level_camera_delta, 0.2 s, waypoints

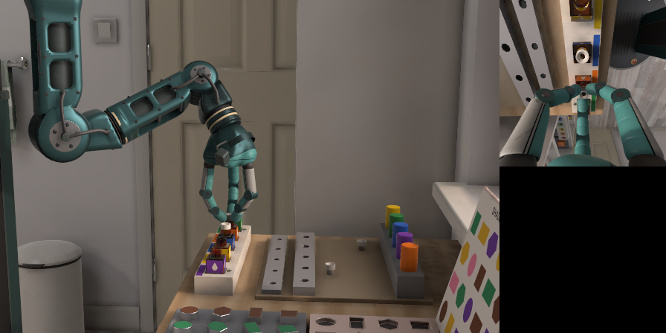R -35 344 1317, 0 100 0, -80 0 60, 11, tips 0 -12 152, 12 7 152, -13 8 152. Base. Camera 422, 0 19 98, 100 0 0

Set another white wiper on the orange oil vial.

R500500500500500500489t500504498i492497497m507497497 B500500500
